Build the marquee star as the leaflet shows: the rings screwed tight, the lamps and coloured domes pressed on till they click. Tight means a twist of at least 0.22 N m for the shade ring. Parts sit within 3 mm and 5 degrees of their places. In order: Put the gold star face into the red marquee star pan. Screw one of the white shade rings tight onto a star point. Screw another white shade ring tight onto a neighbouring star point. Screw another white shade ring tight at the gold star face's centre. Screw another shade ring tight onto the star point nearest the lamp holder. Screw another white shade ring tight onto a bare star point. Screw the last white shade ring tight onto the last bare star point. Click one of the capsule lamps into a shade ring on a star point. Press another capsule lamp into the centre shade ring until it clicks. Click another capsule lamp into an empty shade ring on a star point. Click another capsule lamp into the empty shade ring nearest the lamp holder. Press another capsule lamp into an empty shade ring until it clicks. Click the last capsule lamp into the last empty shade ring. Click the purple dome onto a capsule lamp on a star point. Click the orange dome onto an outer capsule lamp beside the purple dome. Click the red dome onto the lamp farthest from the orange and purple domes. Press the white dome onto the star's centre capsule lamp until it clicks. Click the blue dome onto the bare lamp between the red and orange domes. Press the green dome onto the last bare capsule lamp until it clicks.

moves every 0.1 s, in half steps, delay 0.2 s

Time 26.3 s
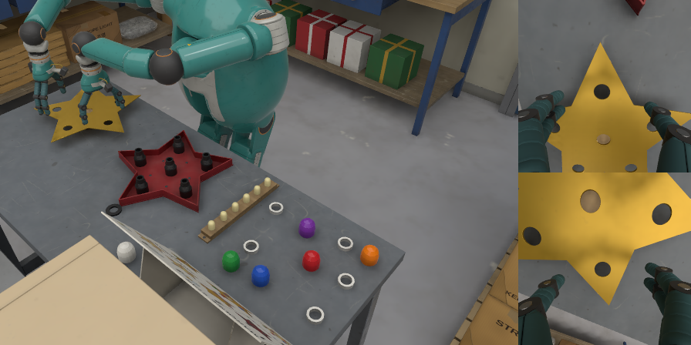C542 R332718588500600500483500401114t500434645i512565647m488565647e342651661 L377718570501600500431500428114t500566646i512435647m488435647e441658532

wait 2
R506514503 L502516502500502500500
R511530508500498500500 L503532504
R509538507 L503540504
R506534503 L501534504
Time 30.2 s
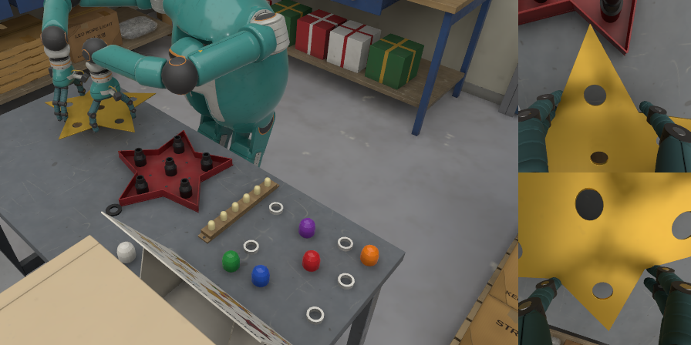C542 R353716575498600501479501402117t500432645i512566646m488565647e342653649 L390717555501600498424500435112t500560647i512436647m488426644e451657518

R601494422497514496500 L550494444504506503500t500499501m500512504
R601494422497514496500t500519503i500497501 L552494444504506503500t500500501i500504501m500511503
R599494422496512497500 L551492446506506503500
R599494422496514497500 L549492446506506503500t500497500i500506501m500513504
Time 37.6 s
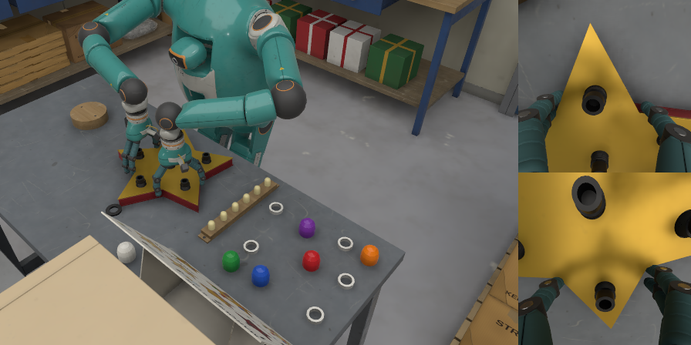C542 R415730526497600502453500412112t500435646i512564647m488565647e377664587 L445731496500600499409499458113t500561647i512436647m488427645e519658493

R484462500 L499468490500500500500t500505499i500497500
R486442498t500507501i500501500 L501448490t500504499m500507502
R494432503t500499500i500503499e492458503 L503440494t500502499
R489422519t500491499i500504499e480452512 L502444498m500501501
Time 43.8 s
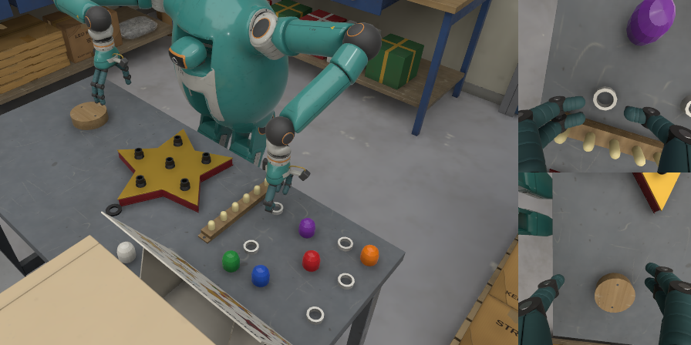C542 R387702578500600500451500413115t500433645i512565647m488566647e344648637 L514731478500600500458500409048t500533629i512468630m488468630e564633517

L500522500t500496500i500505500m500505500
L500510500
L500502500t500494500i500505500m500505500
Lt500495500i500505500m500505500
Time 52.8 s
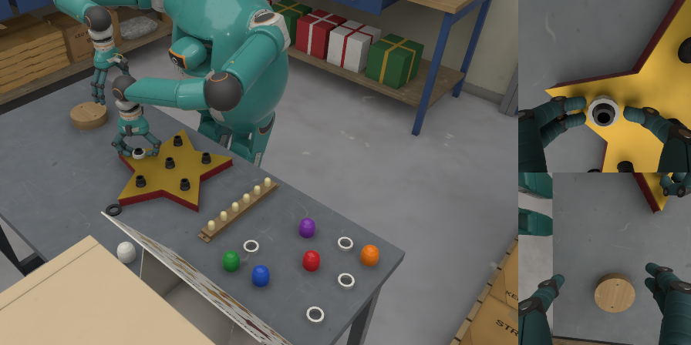C542 R387702578500600500451500413115t500433645i512565647m488566647e343648637 L412730528500600500600500494045t500532629i512470630m488469630e480657499

L500500500498388500500
L500500500498388500500
L500500500500386500500
L500500500500386502500
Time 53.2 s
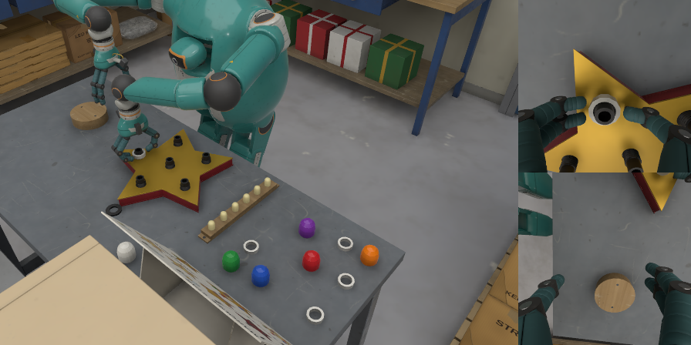C542 R387702578500600500451500413115t500433645i512565647m488566647e343648637 L412729528501600500572500569045t500532629i512470630m488469630e479656499

L502500500498388500500
L500498500498388500500
L500500500498388500500
L500500500498388500500
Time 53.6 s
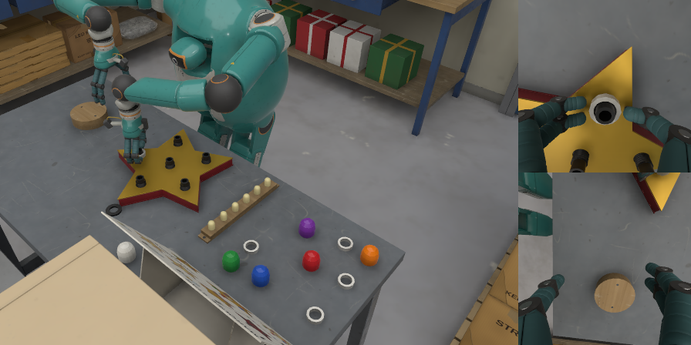C542 R387702578500600500451500413115t500433645i512565647m488566647e343648637 L412729528500600500497500600045t500532629i512470630m488469630e480658499

L500500500498388500500e500498500
L500500500498386500500
L502500500500386500500
L502500502500388500500
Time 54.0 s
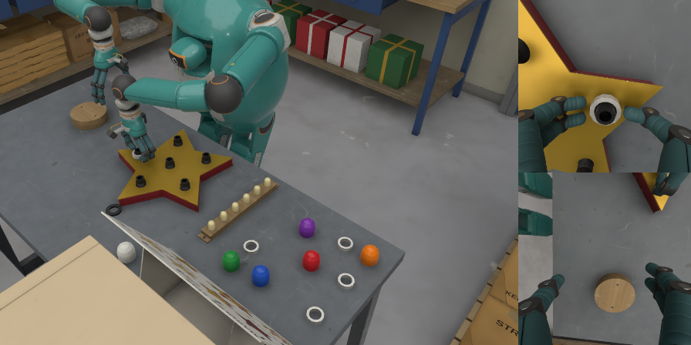C542 R387702578500600500451500413115t500433645i512565647m488566647e343648637 L412729528500600500424500565045t500532629i512470630m488469630e480658499

L500500500498388500500
L498500500498388500500t500494500i500503500m500503500
L500498500498386500500t500493500i500505500m500505500
L500498500498386500500
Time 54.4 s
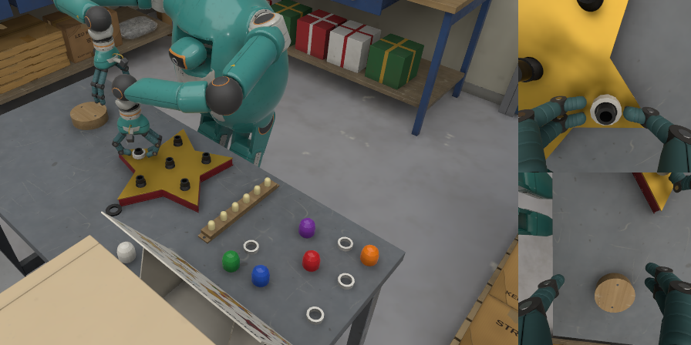C542 R387702578500600500451500413115t500433645i512565647m488566647e343648637 L412729528500600500401500487045t500532629i512470630m488469630e480659499

L500500500498388500500t500501500i500505500m500505500
L502502500498388500500i500505500m500505500e500500500
L502500502500388500500i500505500
L500498500500398500500i500505500m500501500
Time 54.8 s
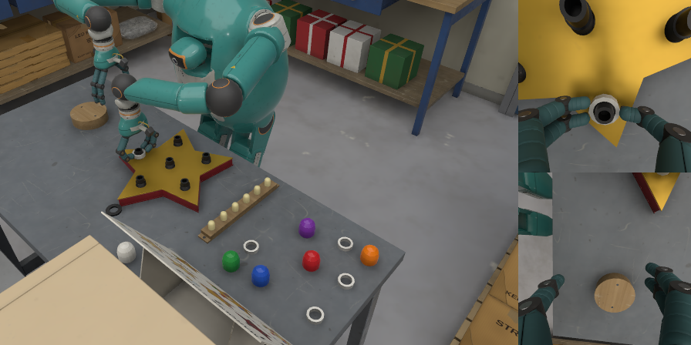C542 R387702578500600500451500413115t500433645i512565647m488566647e343648637 L412729528500600500443500418036t500528629i512475630m488475630e480660499

L500500500500470500500i500502500m500499500
L498500500500556500500t500495499i500502499m500502499
L498500498502602500500t500492498i500504498m500506498
L500500498502612500500t500491497i500505497
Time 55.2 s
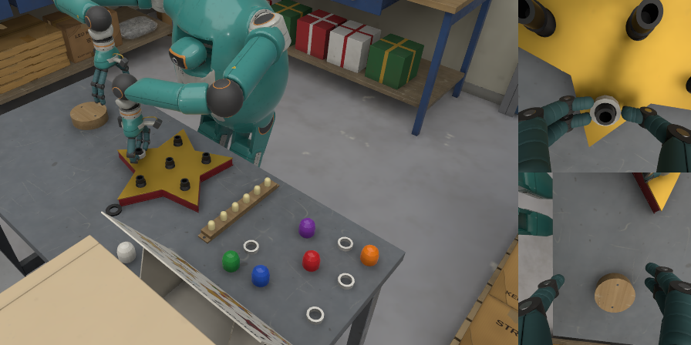C542 R387702578500600500451500413115t500433645i512565647m488566647e343648637 L412729528500600500481500402035t500529629i512479631m488476630e481661499

L500500500502614500500i500506497m500506498
L500502500500614500500t500492497i500507497m500507498
L500500500502612500500i500508497
L500500500502614500500t500490496i500509496m500509497e498490500
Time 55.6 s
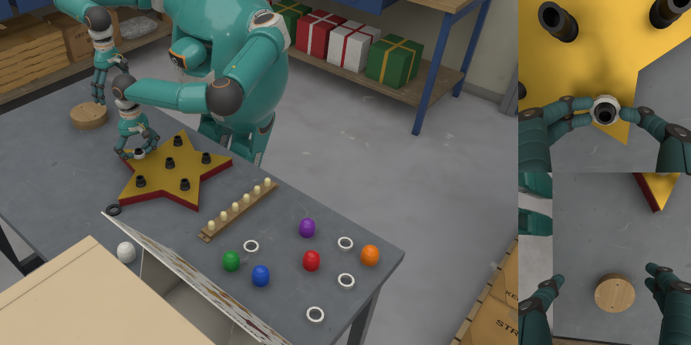C542 R387702578500600500451500413115t500433645i512565647m488566647e343648637 L412729528500600500415500447031t500526629i512478630m488477630e480660499

L500502500502614500500
L500502502500612500500
L502502502502612500500
L502502502502614500500
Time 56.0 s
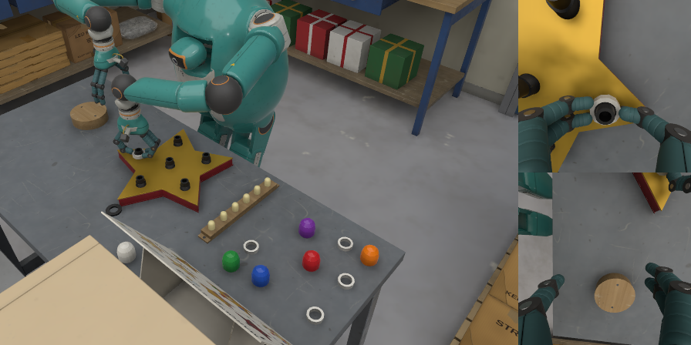C542 R387702578500600500451500413115t500433645i512565647m488566647e343648637 L412729527500600500404500527031t500526629i512479630m488477630e480658499

L502502502502614500500
L502502502500612500500
L502502502502612500500
L504502503502614498500
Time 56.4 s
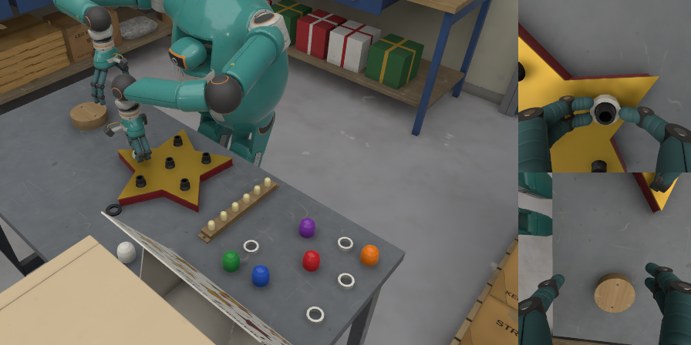C542 R387702578500600500451500413115t500433645i512565647m488566647e343648637 L411729527500600500456500590031t500526629i512479630m488477630e480658499

L504502501502614498500e498490500
L504502501502612500500
L504502501502612500500
L504502501500612500500
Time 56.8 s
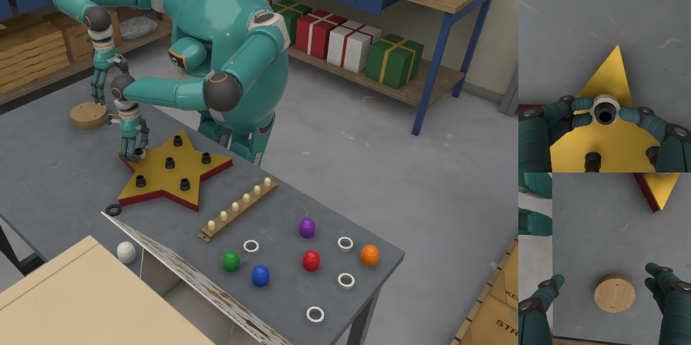C542 R387702578500600500451500413115t500433645i512565647m488566647e343648637 L411729528500600500537500593031t500526629i512479630m488477630e479657499

L504502501500614500500
L504502501502614498500t500492497i500508498m500507498
L504502499502612498500t500497499i500503499m500503499
L504502499502606500500t500501500i500499500m500499500
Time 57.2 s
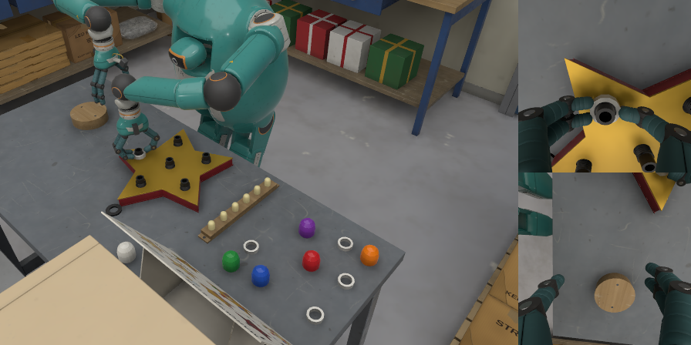C542 R387702578500600500451500413115t500433645i512565647m488566647e343648637 L411729528500600500594500535031t500526629i512478630m488477630e479656499

L502502498500570500500t500502500i500498500m500498500
L502502498500528500500t500504500i500497500m500497500
Lt500505500i500496500m500496500
Lt500505500i500493500m500493500
